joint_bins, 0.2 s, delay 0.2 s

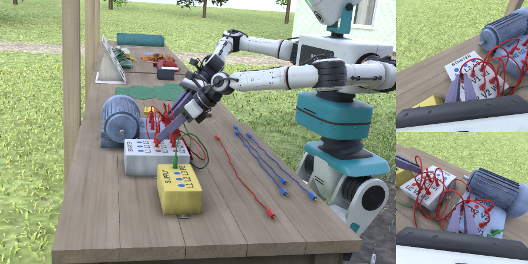R joints 96 49 -106 109 50 -50 63, 609 -175 942, 68 18 -72, 26 -97 0, 12. L joints 95 26 -107 74 80 -35 25, 703 62 943, 59 -37 -72, -54 -84 0, 12. Torso joints 351. Base. Camera 1062 1375 1369, -33 -90 -29, -94 32 7

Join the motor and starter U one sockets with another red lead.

127 128 126 128 124 131 131 1 126 129 127 130 123 131 132 0 128 128 128 128
